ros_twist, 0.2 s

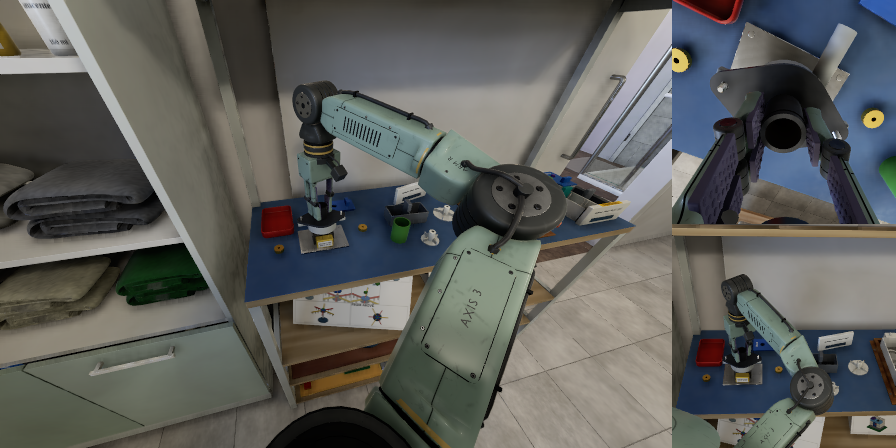R 733 54 110, 0 0 -100, 64 -77 0, 30. Camera 242 2 452, 78 2 -63, 3 -100 0

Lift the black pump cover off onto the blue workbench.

twist: {linear: {x: 0.000, y: 0.000, z: 0.000}, angular: {x: 0.00, y: 0.00, z: 0.00}}
gripper: {position: 0.022}
